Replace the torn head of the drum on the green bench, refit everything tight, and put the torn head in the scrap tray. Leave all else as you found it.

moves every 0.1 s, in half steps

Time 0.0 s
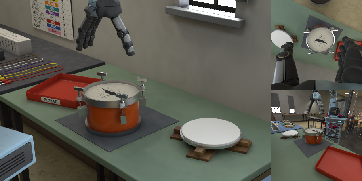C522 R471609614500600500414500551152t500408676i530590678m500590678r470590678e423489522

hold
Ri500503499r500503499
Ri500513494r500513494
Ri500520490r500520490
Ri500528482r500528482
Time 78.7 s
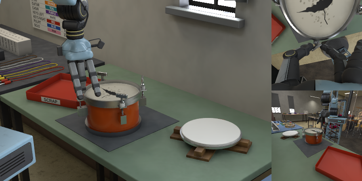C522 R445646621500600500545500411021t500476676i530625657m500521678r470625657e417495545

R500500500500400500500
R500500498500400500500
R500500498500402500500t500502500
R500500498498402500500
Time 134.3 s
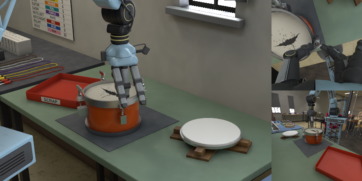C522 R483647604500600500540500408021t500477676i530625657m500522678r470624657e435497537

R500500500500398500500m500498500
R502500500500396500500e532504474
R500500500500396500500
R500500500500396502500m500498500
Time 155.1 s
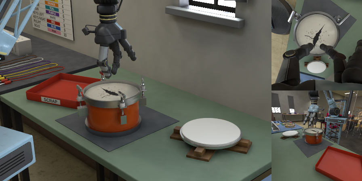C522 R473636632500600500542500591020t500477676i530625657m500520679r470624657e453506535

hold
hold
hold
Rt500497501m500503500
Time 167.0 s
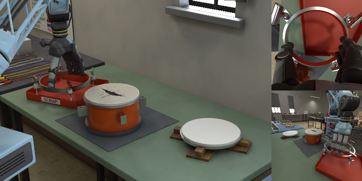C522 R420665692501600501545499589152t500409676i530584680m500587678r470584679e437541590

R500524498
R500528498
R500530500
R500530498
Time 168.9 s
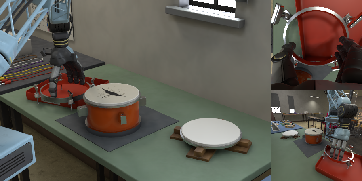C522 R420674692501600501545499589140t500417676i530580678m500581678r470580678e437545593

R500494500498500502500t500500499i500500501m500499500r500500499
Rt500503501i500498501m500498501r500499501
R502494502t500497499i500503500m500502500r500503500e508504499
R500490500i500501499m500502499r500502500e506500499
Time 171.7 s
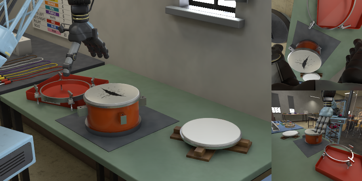C522 R447642661500600501545499589152t500383657i530618661m500618661r470617661e448517561

R578498414e526472434
R577500412e523474435
R576500415e521476437
R569500422e518480444
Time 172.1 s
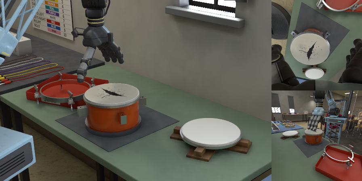C522 R463642644500600501545499589152t500381656i530617661m500619660r470617661e453511547

R559500434e516484452
R547500447e510488464
R537500459e507492472
R526500473e505496483
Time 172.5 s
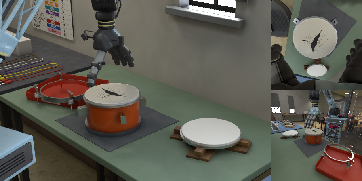C522 R471642634500600501545499589152t500381656i530617661m500619660r470617661e455509539

R515500483e504498491
R506500491
hold
hold
hold
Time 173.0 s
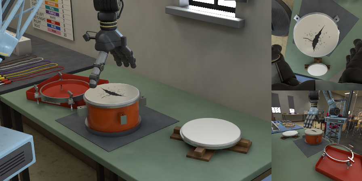C522 R473642632500600500545500589152t500381656i530617661m500619660r470617661e456508537

Ri500500501m500502499r500500501
hold
Ri500500501r500500501
Ri500502500m500502499r500502500
Ri500503499m500502499r500503499
Ri500504497m500503498r500504497
Ri500506495m500503498r500506495
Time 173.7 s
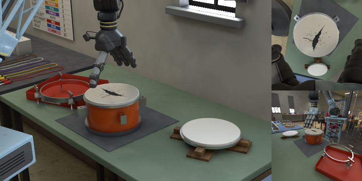C522 R473642632500600500545500589152t500381656i530621660m500623658r470621660e456508537

Ri500506495m500503497
hold
Rm500501499
hold
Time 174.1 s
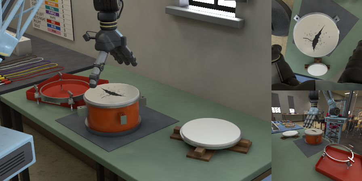C522 R473642632500600500545500589152t500381656i530627655m500627655r470626656e456508537

hold
R500508500502500498500
R500518498504500497500
R497530496
R499538496
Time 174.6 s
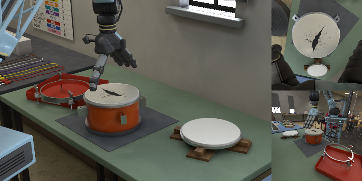C522 R473644632501600502545498589152t500381656i530627655m500626655r470626656e456508538

R497548496
R497554494
R497552494
R500546498
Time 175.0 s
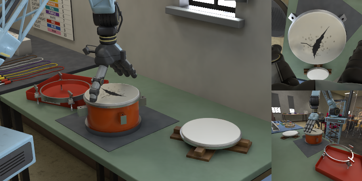C522 R472654631501600502545498589152t500381656i530627655m500626655r470626656e458512541

R500540498
R500532500e514516510
R500520500
R500514500
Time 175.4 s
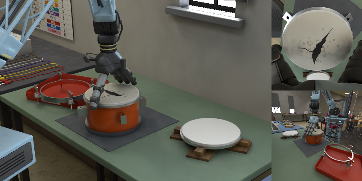C522 R472662631501600502545498589152t500381656i530627655m500626655r470626656e461515544

hold
hold
R500500500
hold
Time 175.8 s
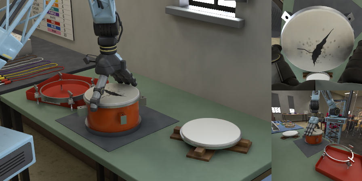C522 R472663631501600502545498589152t500381656i530627655m500626655r470626656e461515544

hold
Rt500504504i500488507m500488507r500489506
Rt500506505i500486508m500486508r500487507
Rt500506506
Rt500504503m500501500r500496502
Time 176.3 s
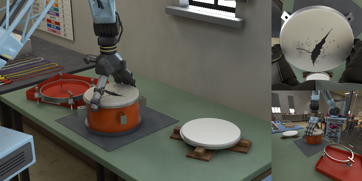C522 R472663631501600502545498589152t500383659i530614663m500616661r470614662e461515544

R500500498t500501501i500495503m500502499r500501500
Rt500506504i500499501m500497502r500498501
Rt500512508i500495503m500490506r500493504
Rt500518511i500492505m500488507r500489506
Rt500520511i500490505m500488507r500489506
R500502502t500519511i500491505
hold
R502502502m500489507
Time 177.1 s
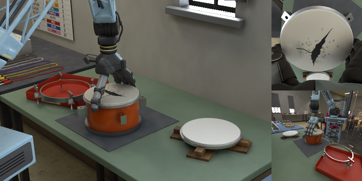C522 R472663631501600502545498589152t500386660i530612664m500616661r470612663e461516545

R502500502t500518511
hold
R500496502
R500492502
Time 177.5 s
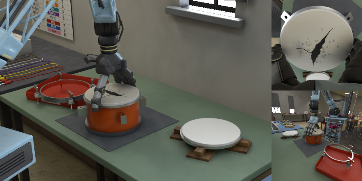C522 R472663631501600502545498589152t500385660i530612664m500616661r470612663e461516545

R500486502
R500482500
R500478500
R500474500
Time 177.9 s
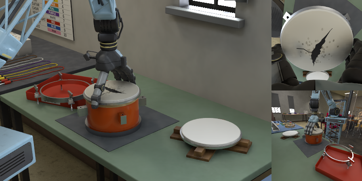C522 R472659631501600502545498589152t500385660i530612664m500616661r470612663e460514543

R500472500
R500472500
R500476500t500517511m500488508r500490506
R500482500
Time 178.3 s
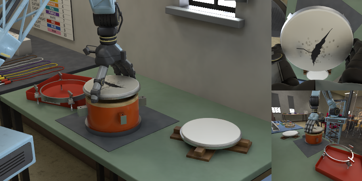C522 R472655631501600502545498589152t500385660i530612664m500616661r470612663e458512541

R500488500
hold
hold
hold
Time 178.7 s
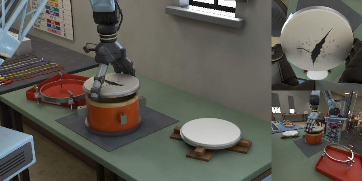C522 R473653631501600502545498589152t500385661i530612664m500616662r470612663e458511540

R509498504500498500500
R518498509500496500500
R531500515500492500500t500516510m500487508
R538502519500488500500
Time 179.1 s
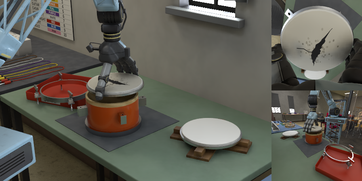C522 R477653634501600502541498591152t500385661i530612664m500616662r470612663e460513541

R551500525500484500500e538532505
R563498531500480500500e544538506
R576500537500476500500e549546509
R583500544500474500500e548552516
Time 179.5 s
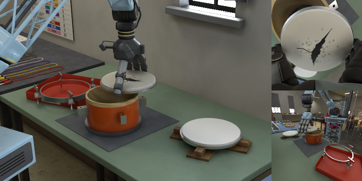C522 R490652640500600502527498596152t500385661i530612664m500616662r470612663e468520543

R592500548502470498500e550560519
R599500551502470498500
R603500550502468500500
R601500552500468500500t500515509m500486508r500489506
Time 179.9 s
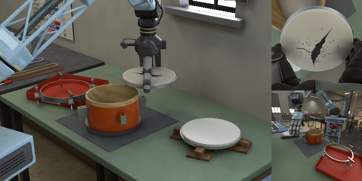C522 R509652650499600502505498600152t500385661i530612664m500616662r470612663e478533547

R601500552500468498500
R599500553502470498500
R599500551502470498500
R597504549502470498500e524596551
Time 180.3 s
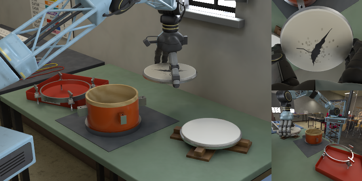C522 R527652659499600502486498599152t500385660i530611664m500615662r470612663e485550555

R588524547502472498500
R577550543502476498500
R552578529500484498500
R525598516
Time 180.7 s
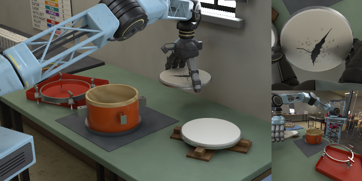C522 R543661667498600502470498595152t500385660i530611664m500615662r470612664e487572567

R505602505502498498500
R498594500
R498580500
R498568500
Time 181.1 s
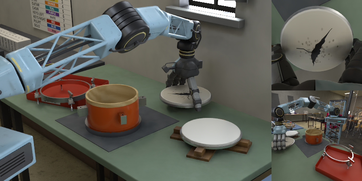C522 R543682668499600502469498595152t500385660i530611664m500615662r470612664e489581569

R498554502e506530501
R500542500e506526501
R502528500e504518501
R500516500e500508502
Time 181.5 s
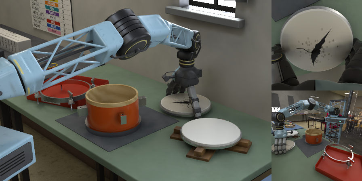C522 R543690668499600502469498595152t500384660i530611664m500615662r470612664e489587570

R498506500e500502502
Re502500500
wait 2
Rt500508505i500497502m500493504r500495503
Rt500501500i500499500m500499500r500499500
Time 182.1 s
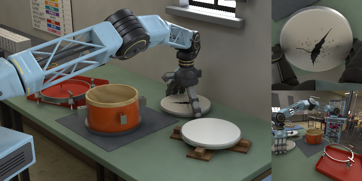C522 R543690668499600501469498595152t500384659i530611664m500615662r470611664e489587570

Rt500499500i500501500m500501500r500501500
Rt500499500i500501500r500501500
Rt500501500i500502499m500502499r500502499
Rt500500499i500502499m500502499r500502499
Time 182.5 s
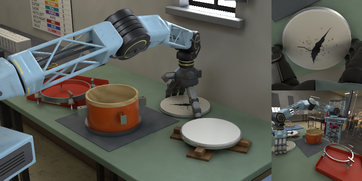C522 R543690668499600502469498595152t500382658i530612664m500616662r470613663e489587570

R500502500t500497496i500505497r500505497
Rt500496496
Rt500496496
hold
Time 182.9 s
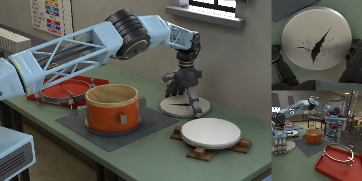C522 R543690668499600502469498595152t500378654i530617661m500618661r470617661e489587570

Rt500499500i500502499r500502499
Rt500501501
Rt500502502
hold
Rt500502501m500500499
hold
Rt500501501
Ri500499502m500497503r500499502
Ri500500501m500500501r500500501
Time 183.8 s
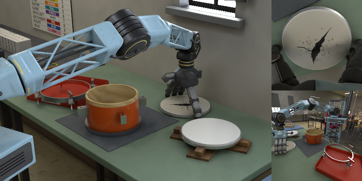C522 R543690668499600502469497595152t500380656i530619660m500616662r470619660e489587570

Ri500501500r500501500
Ri500504498m500503499r500504498
Ri500504497r500504497
Ri500505496m500504498r500505496
Ri500504497m500505497r500504497
Rm500505496
Rm500505496
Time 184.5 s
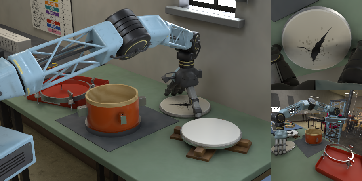C522 R543690668499600502469498595152t500380656i530626655m500623658r470626655e489587570

hold
hold
R502500498
R501498496
R501492496
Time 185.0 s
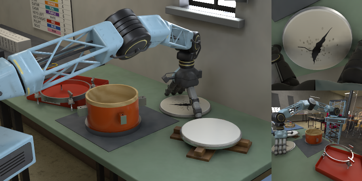C522 R543690667499600502469498595152t500380656i530626655m500626655r470626655e490587569

R500484498
R500470500
R500456500
R500436500
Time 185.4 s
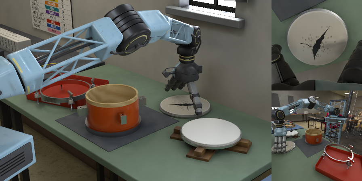C522 R544683667499600502469497595152t500380656i530626655m500626655r470626655e489583568

R501422494
R504416469e510438466
R513424439e521426437
R522450409e531426415
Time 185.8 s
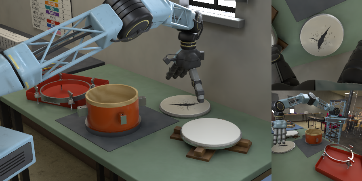C522 R544670662499600502469497595152t500380656i530626655m500626655r470626655e491571562

R525480392e531434405
R523498382e531442403
R525500380e525448404
R525498382e521454407
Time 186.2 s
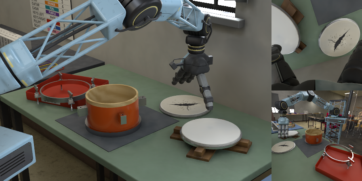C522 R550667636500600503469497595152t500380656i530626655m500626655r470626655e496558542

R525500382e516458412
R525500383e512462412
R523500384498500500500e509466415
R521500394
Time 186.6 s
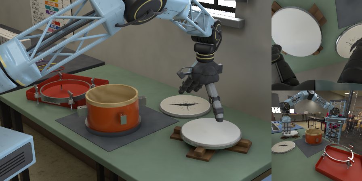C522 R554667613500600503469497595152t500380656i530626655m500626655r470626655e499550524

R519500407
R515500426
R511500441
R509500460
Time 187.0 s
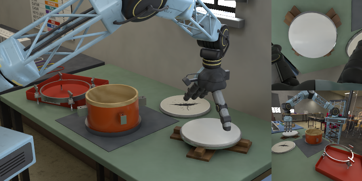C522 R557667599500600503469497595152t500380656i530626655m500626655r470626655e499545513

R505500475
R502500489
hold
hold
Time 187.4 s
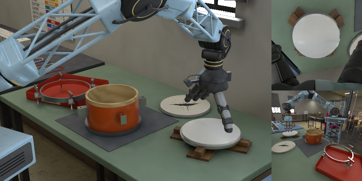C522 R558667597499600502469498595152t500380656i530626655m500626655r470626655e499545511

hold
hold
R500508500
R502518498
R502528498
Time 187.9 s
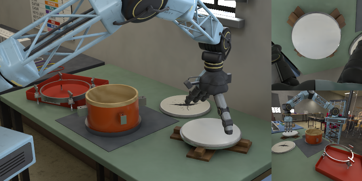C522 R558669596499600502469498595152t500380656i530626655m500626655r470626655e499545511

R502532498
R502538498e514524499
R501544496
R501546496
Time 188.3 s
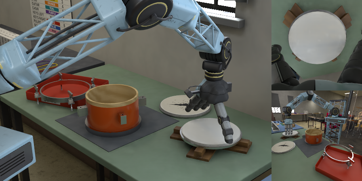C522 R558677596499600502469498595152t500380656i530626655m500626655r470626655e502550511

R500540498
R500532500
R500528498
R500520500
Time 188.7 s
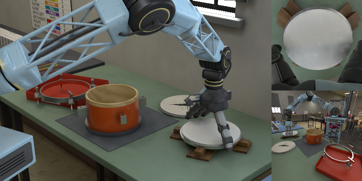C522 R558684595499600502469498595152t500380656i530626655m500626655r470626655e503553512

R500512500
hold
R500502500
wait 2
Rt500504504i500488507m500488507r500488507
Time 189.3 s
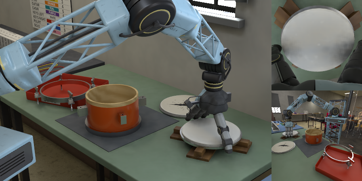C522 R558685596499600502469498595152t500380656i530626655m500626655r470626655e503554513

Rt500506506i500486508m500486508r500486508
hold
Rt500502501m500502498
Ri500496502r500496502
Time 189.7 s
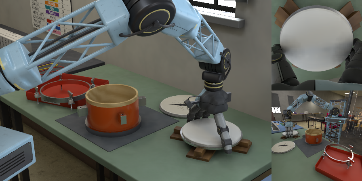C522 R558685596499600502469498595152t500383659i530613663m500617661r470613663e503554513

Ri500495503r500501499
Rt500506505i500499501m500497502r500499501
Rt500513509i500497502m500493505r500496503
Rt500519512i500494504m500490506r500492505
